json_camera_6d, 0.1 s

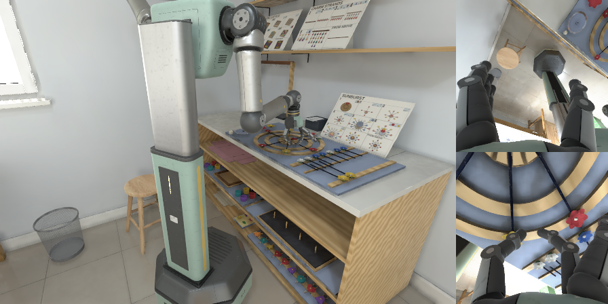R 350 -50 1257, 13 92 36, 99 -8 -15, 18, tips 0 -19 145, 23 102 129, 0 17 147, -23 102 129. L -224 -600 1442, 1 92 38, 85 19 -50, 126, tips 0 76 145, 23 -74 147, 0 -74 147, -23 -74 147. Base. Camera 1308, -2 -92 -38
{"right": {"position": [0.350, -0.050, 1.257], "rotation": [0.111, -0.375, 0.920, 0.986, -0.076, -0.150], "gripper": 0.018, "thumb": [0.000, -0.019, 0.145], "index": [0.023, 0.102, 0.129], "middle": [0.000, 0.017, 0.147], "ring": [-0.023, 0.102, 0.129]}, "left": {"position": [-0.224, -0.600, 1.442], "rotation": [0.531, -0.329, 0.781, 0.847, 0.191, -0.496], "gripper": 0.126, "thumb": [0.000, 0.076, 0.145], "index": [0.023, -0.074, 0.147], "middle": [0.000, -0.074, 0.147], "ring": [-0.023, -0.074, 0.147]}, "base": [0.000, 0.000, 0.000]}

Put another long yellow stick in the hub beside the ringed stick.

{"right": {"position": [0.370, -0.028, 1.199], "rotation": [-0.054, -0.374, 0.926, 0.990, -0.139, 0.002], "gripper": 0.018, "thumb": [0.000, -0.020, 0.145], "index": [0.023, 0.102, 0.129], "middle": [0.000, 0.017, 0.146], "ring": [-0.023, 0.102, 0.129]}, "left": {"position": [-0.224, -0.600, 1.441], "rotation": [0.531, -0.329, 0.781, 0.847, 0.192, -0.495], "gripper": 0.126, "thumb": [0.000, 0.076, 0.145], "index": [0.023, -0.074, 0.147], "middle": [0.000, -0.074, 0.147], "ring": [-0.023, -0.074, 0.147]}, "base": [0.000, 0.000, 0.000]}
